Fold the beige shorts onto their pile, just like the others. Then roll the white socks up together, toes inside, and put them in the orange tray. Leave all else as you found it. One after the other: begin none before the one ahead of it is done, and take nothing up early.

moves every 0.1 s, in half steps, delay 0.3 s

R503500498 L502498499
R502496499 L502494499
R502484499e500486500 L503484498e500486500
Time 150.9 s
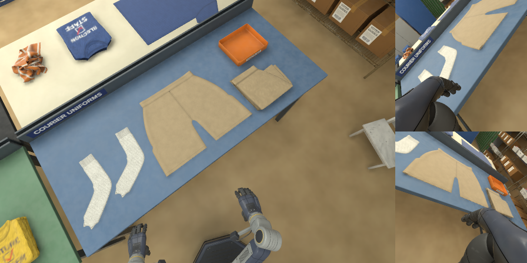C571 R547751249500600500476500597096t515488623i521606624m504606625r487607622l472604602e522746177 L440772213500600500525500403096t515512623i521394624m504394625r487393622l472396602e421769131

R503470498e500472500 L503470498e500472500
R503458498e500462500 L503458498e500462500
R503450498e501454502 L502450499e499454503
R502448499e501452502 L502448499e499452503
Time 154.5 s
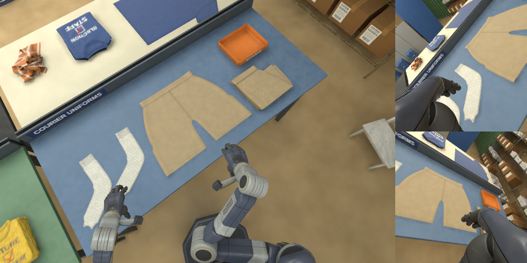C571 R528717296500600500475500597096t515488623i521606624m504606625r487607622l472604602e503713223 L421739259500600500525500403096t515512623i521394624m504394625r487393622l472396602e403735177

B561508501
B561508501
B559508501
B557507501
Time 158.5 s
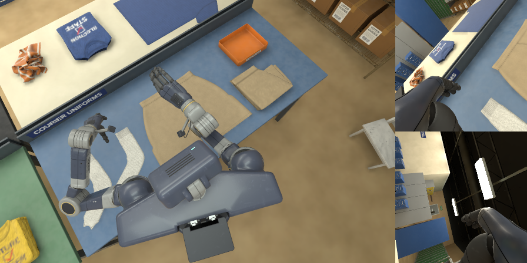C571 R467680358471537588422438500096t515488623i521606624m504606625r487607622l472604602e502744340 L390739335500600500526500403096t515512623i521394624m504394625r487393622l472396602e372735253

R442610421485454462500e564492534
R459620427477460460500e559490530
R478626432472468461500e556490525
R497626439467474459500e557490522
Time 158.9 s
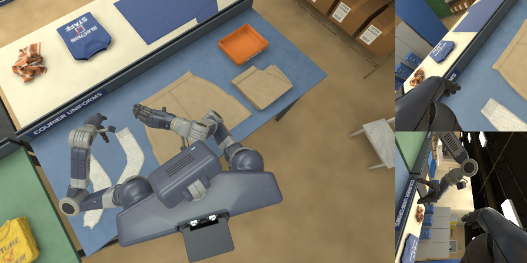C571 R448706336452549573412468464096t515488623i521606624m504606625r487607622l472604602e520747349 L390739335500600500526500403096t515512623i521394624m504394625r487393622l472396602e372735253

R513622446462480460500e555490519
R526614450461486461500e553492515
R534604455462492462500e549494513
R538590462464496466500e545492509
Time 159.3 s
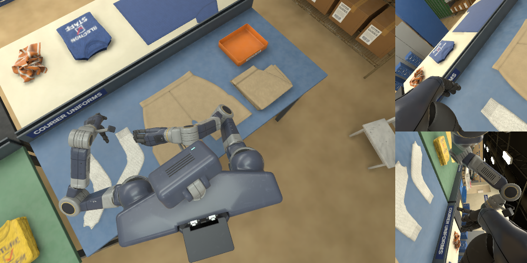C571 R446732323457574552414483453096t515488623i521606624m504606625r487607622l472604602e529746353 L390739335500600500526500403096t515512623i521394624m504394625r487393622l472396602e372735253

R540574465466500469500e539492507
R540560470469502472500e534492506
R536548474474504476500e528494504
R530538480478504483500e524496502
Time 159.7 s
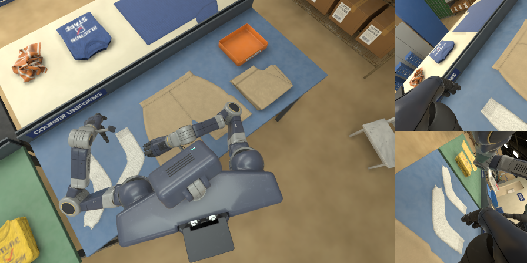C571 R455756312481595523413494452096t515488623i521606624m504606625r487607622l472604602e541743356 L390739335500600500526500403096t515512623i521394624m504394625r487393622l472396602e372735253

R523526484483502487500e517498502
R517516490489502490500e510498501
R509508495495502496500e503498498
hold
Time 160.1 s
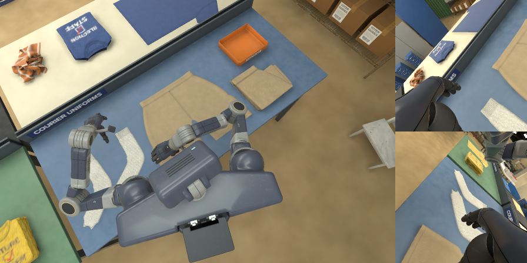C571 R461765307494599508411499454096t515488623i521606624m504606625r487607622l472604602e546742357 L390739334500600500526500403096t515512623i521394624m504394625r487393622l472396602e372735253

R503500498500500500500
hold
hold
R502498499
hold
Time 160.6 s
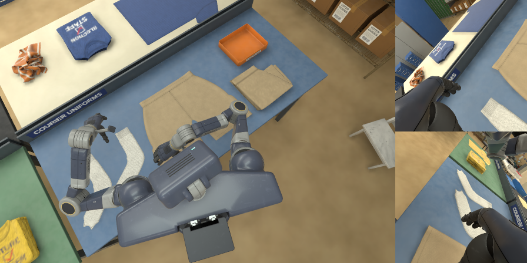C571 R463767306498600505411500455096t515488623i521606624m504606625r487607622l472604602e547742357 L390739335500600500526500403096t515512623i521394624m504394625r487393622l472396602e372735253

hold
R503498498
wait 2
Rt500502501i500498501m500497500r500498500l500498501 L512500516500508500500t500498501i500502501m500502500r500503500l500502501
R501500497t500510501i500490501m500489500r500489500l500492504 L520502534501518502500t500490501i500510501m500511500r500511500l500508504
R500500496500498500500t500511501i500489501m500488500r500488500l500492504 L525504546499524503500t500489501i500511501m500512500r500512500l500508504
R500502496t500513500i500488500m500488500r500488500 L527506549499526503500t500486500i500512500m500512500r500512500
R500504496500498500500t500512500i500489500m500488500r500488500l501495503 L529508553501528502500t500488500i500511500m500512500r500512500l501505503
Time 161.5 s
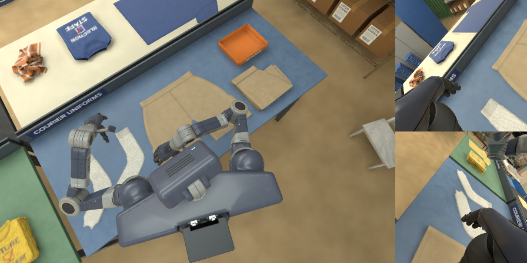C571 R463766306498600505411500455096t515488623i521605624m504606625r487606622l472604602e547742357 L391739336500600500523500403096t515512623i521395624m504394625r488394622l472396602e372735254

R499506494t500513500i500488500m500488500r500488500l501488503 L530512554502528503500t500487500i500512500m500512500r500512500l501512503
R499508494501496502500t500513500i500488500m500488500r500488500l500490503 L529518557502530503500t500487500i500512500m500512500r500512500l500510503
R500512493t500506500i500495500m500495500r500495500l500488501 L530524559502530503500t500494500i500505500m500506500r500505500l500512501e508500549
R500514493500498500500t500503500i500495500m500495500r500495500l499495499 L531528561502532503500t500496500i500505500m500505500r500505500l499505499
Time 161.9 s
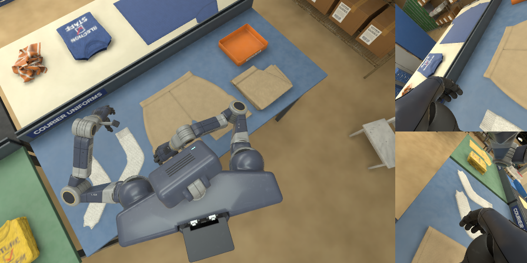C571 R462767305498600505411500454068t515505624i521588625m504588625r488589622l472595607e546742357 L397741349499600500501500400068t515494624i521412626m504411625r488411622l472405607e372735266

R500516493500496500500t500503500i500497500m500496500r500497500 L531532561502532503500t500502500i500501500m500501500r500503500
R499518494m500499500r500497500 L531536561501532502500t500493499i500505499m500503499
R498520492500496500500t501514498i500492499m500496499 L530540559502530503500t500498500i500502500m500502500
R499522491500496500500t500503500i500498500m500499500 L529544557502530503500t500492500i500505500m500503500
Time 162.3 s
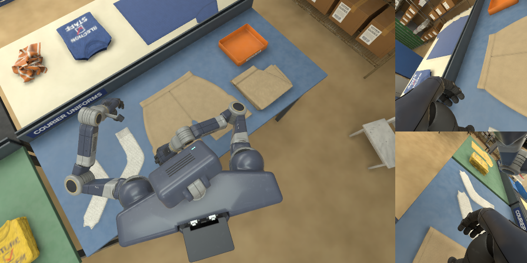C571 R462770304498600505412500452051t515514624i521580626m504580625r488581622l473580610e546744356 L402746360496600501480500402050t515486624i521420626m504420625r488420622l473420610e373736274

R499524491501496502500t500498500i500501500 L526548557504530502500t501483497i500509499m500506499
R499526491501496502500 L525550555504528502500t500501500i500499500m500501500
R498526492500496500500 L523552551502528503500m500499500e522512538
R499526491500496500500 L520552546502526503500m500497501e522508538
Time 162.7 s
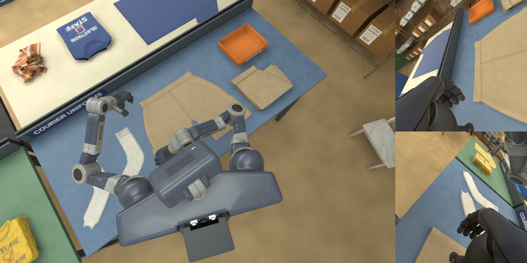C571 R461775303497600505414500449038t516522624i521574625m504576625r488578622l472580609e546747355 L409756375494600502455500411041t515480624i521425625m504423625r488422622l472420609e379740287

R499524491500496500500 L518550543504524502500e523510535
R499526491500496500500 L517550541504522502500
R498526492501494502500 L515550538504520502500
R499528494 L514554531502518503500t500501500
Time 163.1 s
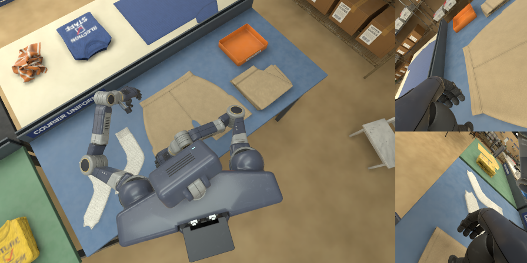C571 R460781301497600505416500446045t515517624i521577625m504577625r488578622l472580609e546750353 L413768387493600505438500422043t515482624i521423625m504424625r488422622l472420609e384742295

R500528493500496500500e504508495 L512558528502516503500
R499530491500496500500e504508495 L510558524504514502500
R499530491500496500500e505514493 L508556521503512501500
R500528493500496500500e505512493 L507554517503512501500
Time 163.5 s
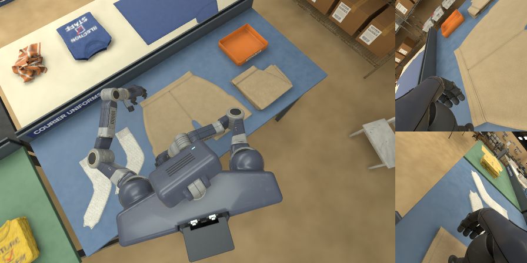C571 R459787300497600505417500444045t515517624i521577625m504577625r488578622l472580609e546753352 L416780395492599507427499432044t515483624i521423625m504423625r488422622l472420609e390745302

R501524495e504508495 L506546515504510502500
R500514496 L505526509
R501504497
L501498497
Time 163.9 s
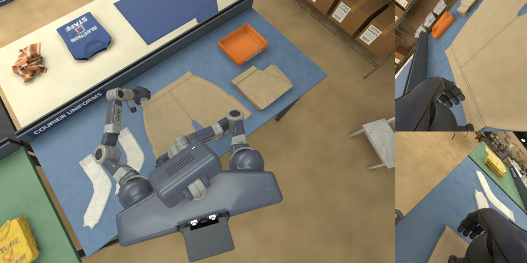C571 R459793299497600505419500441045t515517624i521577625m504577625r488578622l472580609e546755351 L417791400493599510421500439045t515483624i521423625m504423625r488422622l472420609e394748305

hold
hold
hold
R502500499500498500500 L503496498
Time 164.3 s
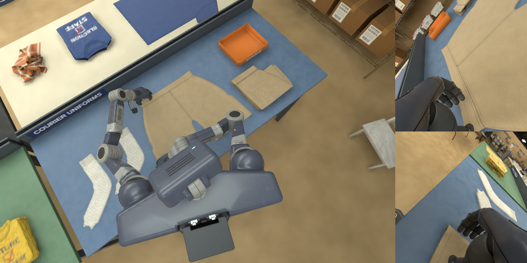C571 R459795298497600505419500441045t515517624i521577625m504577625r488578622l472580609e546755350 L417795401492599511420500440045t515483624i521423625m504423625r488422622l472420609e395749306

hold
L502496499
hold
hold
hold
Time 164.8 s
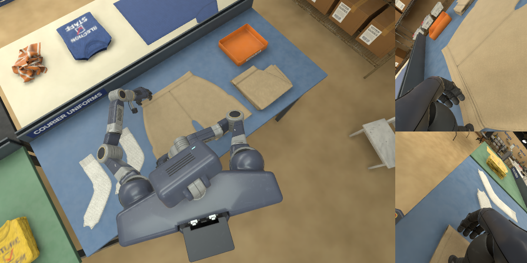C571 R459795298497600505420500440045t515517624i521577625m504577625r488578622l472580609e546755350 L418795401492599511420500440045t515483624i521423625m504423625r488422622l472420609e395749306

R502504499 L503504498
R503516498 L503516498
R503522498 L503522498
R503522501 L504520500
R503518501 L504518500500500500500
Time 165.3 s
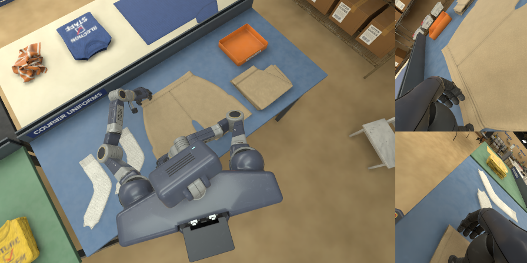C571 R459796298497600505420500440045t515517624i521577625m504577625r488578622l472580609e547755350 L418796401492599511420500440045t515483624i521423625m504423625r488422622l472420609e395749306

R502514499 L503516498
R502508499 L501510497
R502504499 L501508497
hold
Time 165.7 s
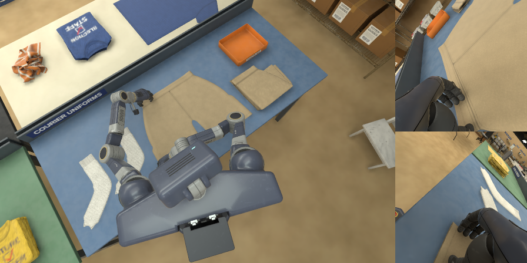C571 R459800299497600505420500440045t515517624i521577625m504577625r488578622l472580609e548758349 L418800401492599511420500440045t515483624i521424625m504423625r488422622l472420609e397751306

L501506497
R502506499
Li501498501
R502504499t500501501
R502504499500500500500 L501504497
Lt500499501
hold
Li501497500
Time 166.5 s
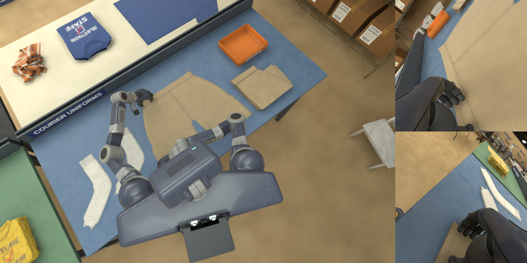C571 R459801298496600505420500441045t515517625i521576625m504577625r488578622l472580609e548758349 L418800401493599511420501440045t515484624i521424626m504423625r488422622l472420609e397751306

hold
Ri501501501 Lt500500499
Rt500505499i500499500m500499500r500493500l500494500 Lt500495499i500501500m500501500r500507500l500507500
Rt501511498i500495499m500497499 Lt500491499i500504500m500502500
R502504499t501517497i500492499m500495499l500494500 Lt501486498i500507499m500504499
Lt501486497i500508499m500504499
Rt502518495i500491498m500495499r500498500l500497500 Lt501484496i500511499m500506499r500503500l500502500
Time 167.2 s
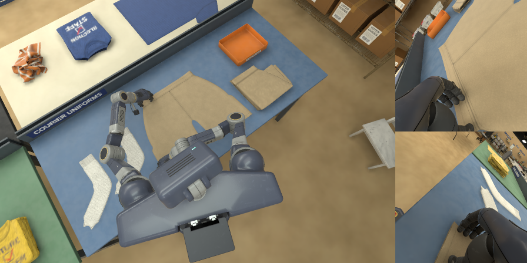C571 R459801299497600505420500441043t515518625i521576626m504576625r488574622l472577609e548758349 L418800401493599511420501440042t515481624i521424625m504424625r488426622l472424609e397751306

Rt501511498i500493499m500495500r500496500l500496500 Lt500491498i500508499r500503500l500503500
R502504499t500502500i500496500r500495500l500496500 Lt500499500i500505500r500504500l500504500
Rt499496502i500500501r500496500l500496500 L498506497t500504502m500502500r500504500l500505500
R502504499t499495502i500500501m500498500r500496500l500496500 Lt500505502r500504500
